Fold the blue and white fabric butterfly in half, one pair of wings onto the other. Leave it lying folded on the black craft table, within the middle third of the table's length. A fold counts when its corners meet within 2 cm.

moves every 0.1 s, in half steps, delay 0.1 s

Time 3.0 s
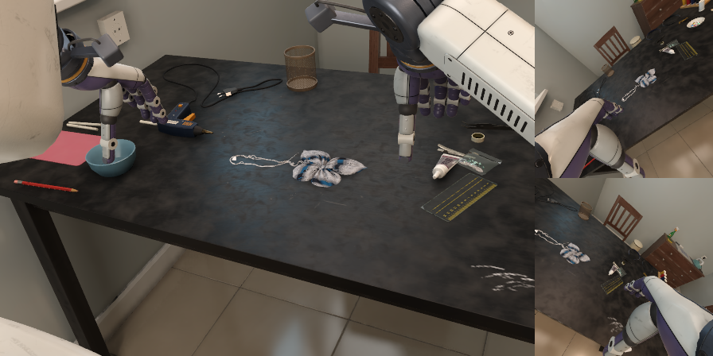C534 R540586398500600500546500589096t515488623i521606624m504606625r487607622l472604602e575572315 L444591422500600500454500411096t515512623i521394624m504394625r487393622l472396602e367589378

hold
B500504495
B500514482
B499528465
B498541449
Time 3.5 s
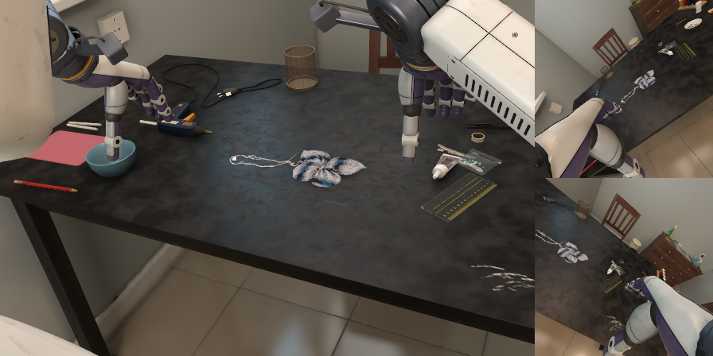C534 R542586397500600500549500587096t515488623i521606624m504606625r487607622l472604602e574572314 L446591424500600500451500413096t515512623i521394624m504394625r487393622l472396602e368589380

B497550437
B495553432
B492552432
B491546437
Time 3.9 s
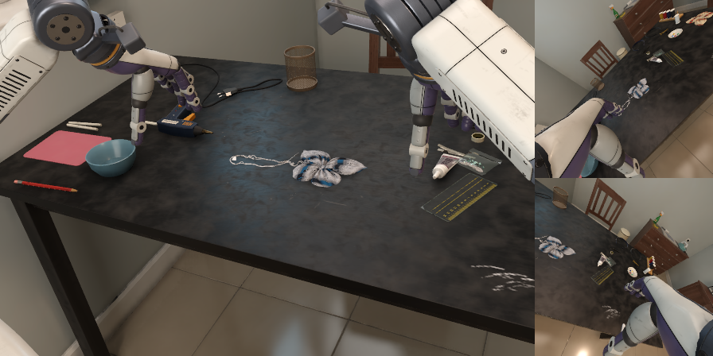C534 R545586387500600500566500575096t515488623i521606624m504606625r487607622l472604602e559572298 L457592433500600500434499425096t515512623i521394624m504394625r487393622l472396602e372589408

B491537448
B492525464
B495513481
hold
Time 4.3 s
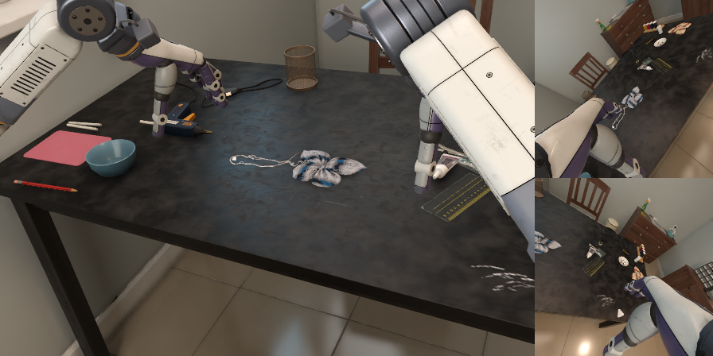C534 R545586379500600500574500567096t515488623i521606624m504606625r487607622l472604602e550572290 L463591435500600500426500433096t515512623i521394624m504394625r487393622l472396602e376589418

hold
hold
hold
hold
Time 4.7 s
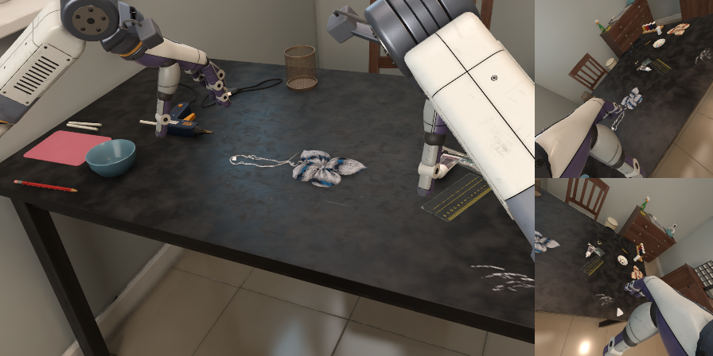C534 R546587379500600500574500567096t515488623i521606624m504606625r487607622l472604602e550572289 L464591435500600500426500433096t515512623i521394624m504394625r487393622l472396602e377589419

hold
hold
hold
R500506500 L500506500
R500518500e500518500 L500518500e500518500
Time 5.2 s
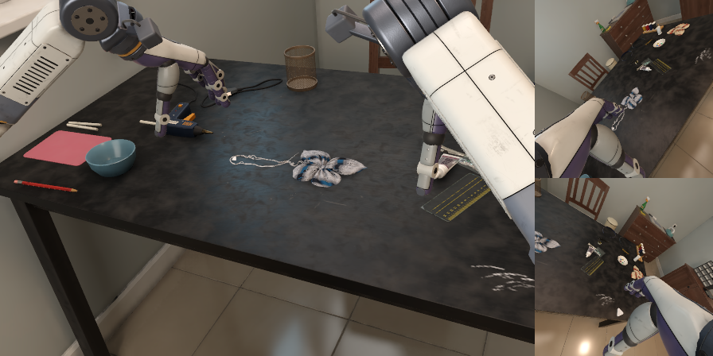C534 R546587379500600500574500567096t515488623i521606624m504606625r487607622l472604602e550572289 L464592435500600500426500433096t515512623i521394624m504394625r487393622l472396602e376589419

R500536500e500536500 L500534500e500536500
R500552500e500550500 L500552500e498548500
R500556502e500552498 L500558502e496550498
R500552500e500548498 L500554500e496546498
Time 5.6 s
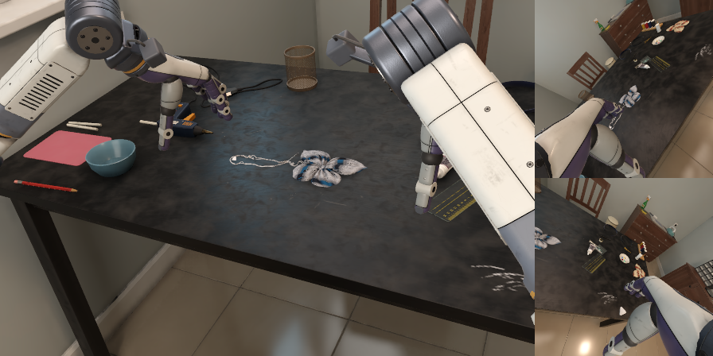C534 R546596379500600500574500567096t515488623i521606624m504606625r487607622l472604602e550581289 L463601435500600500426500433096t515512623i521394624m504394625r487393622l472396602e376597419

R500538500e500538500 L500538500e500538500
R500536500e500538500 L500536498e500538500
R500536500e500538500 L500536500e500538500
R500536500e500536500 L500536500e502536500
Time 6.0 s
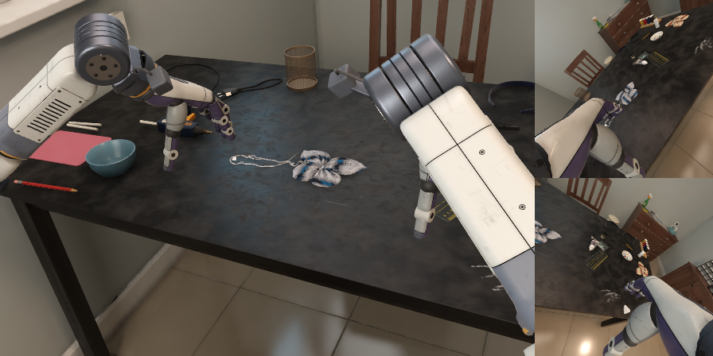C534 R546603379500600500574500567096t515488623i521606624m504606625r487607622l472604602e550586289 L463608434500600500426500433096t515512623i521394624m504394625r487393622l472396602e376603419

R500536500e500536500 L500536500e500536500
R500536500e500536500 L500536500e500538500
R500532500e500534500 L500532500e502534502
R500520500e498526502 L500520500e506530503
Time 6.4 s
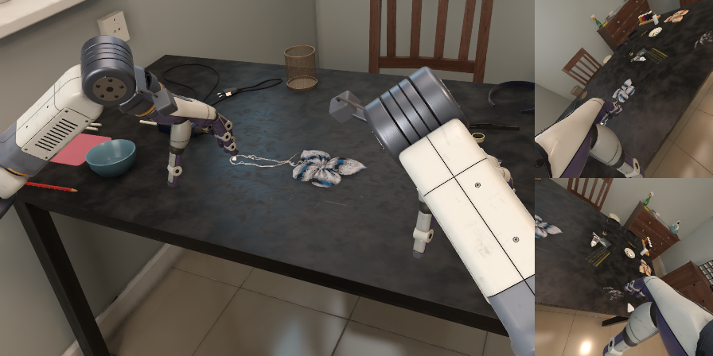C534 R546610379500600500574500567096t515488623i521606624m504606625r487607622l472604602e550595289 L464615435500600500426500433096t515512623i521394624m504394625r487393622l472396602e376612419

hold
hold
L500500500
hold
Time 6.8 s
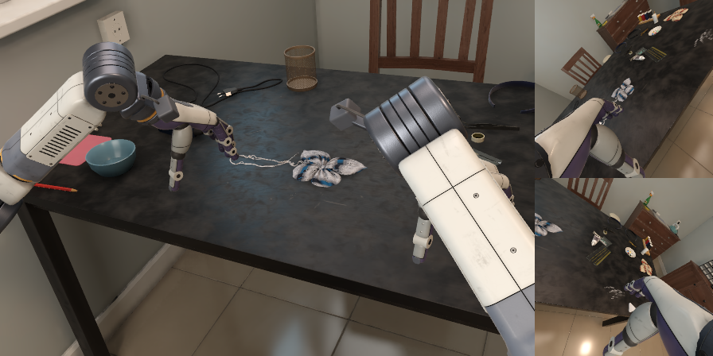C534 R545611379500600500574500567096t515488623i521606624m504606625r487607622l472604602e550597289 L463616434500600500426500433096t515512623i521394624m504394625r487393622l472396602e377614419

hold
Rt501500500i500501500
Rt520512503i501507497m500504500r500501500
Rt550542495i502517492m500514497r499509497l499502499
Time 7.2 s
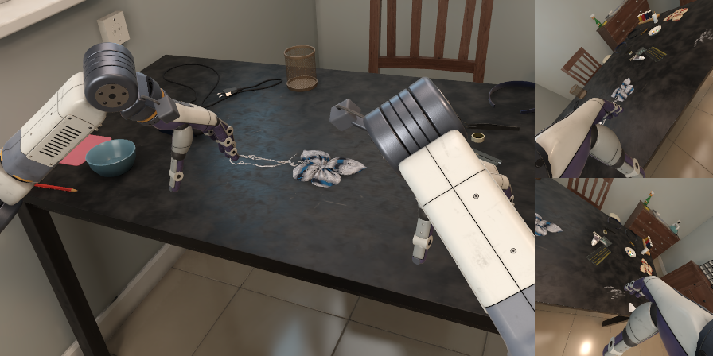C534 R546611379500600500574500567096t520490624i521606624m504607625r487607622l472604602e550597289 L463616435500600500426500433096t515512623i521394624m504394625r487393622l472396602e376614419

Rt558571477i504531479m500534488r498516493l495508495
Rt532587458i504529478m500533485r496529483l491514489
Rt493576456i503519484m501527483l491514486
Rt478546472i502509491m501514488r497519485l494509490
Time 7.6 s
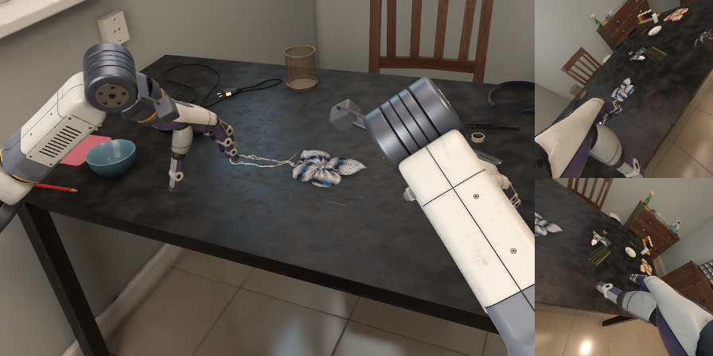C534 R546611379500600500574500567043t575583587i525637604m504645610r484635607l464617593e550597289 L463616435500600500426500433096t515512623i521394624m504394625r487393622l472396602e376614419

Rt482521487i501505495m500508492r499509491
Rt492507496i501503496r499505494l498503496
R498504504500496500500t496502500i500500499 L504502504t500494501i500506501m500507500r500507500l500505503
R485516513502484500500t498501500i500500499 L522510524500498500500t500489501i500512501m500512500r500512500l500509505
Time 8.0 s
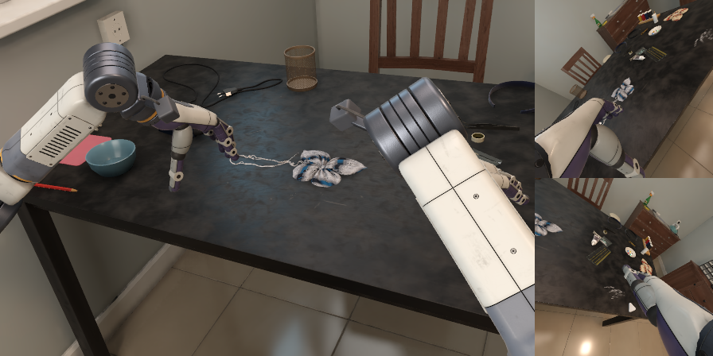C534 R545611379500600500574500568027t557604574i526639602m504653602r482644598l461619590e550597289 L464616435500600500426500433096t515511624i521396625m504395625r488395622l472397603e377614419

R472530523504472498500t501500500i501504495 L540518546500494500500t500487501i500514501m500512500r500512500l500509504
R467538531506466499500 L551524557500494500500t500487500i500511500m500512500r500512500l501510504
R465540533506464499500 L551522559500494500500t500488500i500511500m500512500r500512500l501508503
R465538533506462499500t498500500 L551522559500492500500t500488500i500511500m500512500r500512500l500510502
